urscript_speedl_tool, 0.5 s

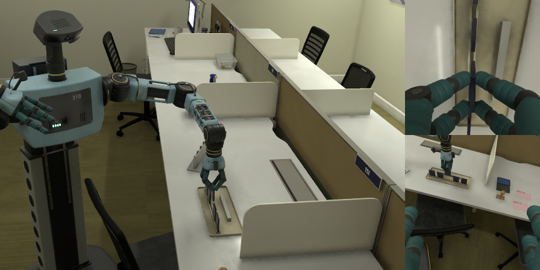R -431 532 1188, 80 57 19, 34 -16 -93, 112, tips 19 -66 131, 19 66 131, -19 66 131, -19 -66 131. L 75 921 1486, 2 100 -1, 98 -2 19, 1, tips 19 9 131, 19 -8 131, -19 -8 131, -19 9 131. Base. Camera 1790, 2 43 90, 100 -4 0

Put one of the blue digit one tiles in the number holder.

speedl(in_tool([0.000, -0.001, -0.001, 0.00, 0.00, 0.00]), a=5) # right
rq_move(0) # right
set_thumb([0.000, 0.000, 0.000]) # right
set_index([0.000, 0.000, 0.000]) # right
set_middle([0.000, 0.000, 0.000]) # right
set_ring([0.000, 0.000, 0.000]) # right
speedl(in_tool([0.168, 0.034, -0.087, -0.35, -0.38, -1.14]), a=5) # left
rq_move(255) # left
set_thumb([0.000, 0.000, 0.000]) # left
set_index([0.000, 0.000, 0.000]) # left
set_middle([0.000, 0.000, 0.000]) # left
set_ring([0.000, 0.000, 0.000]) # left
set_base([0.000, 0.000, 0.000])
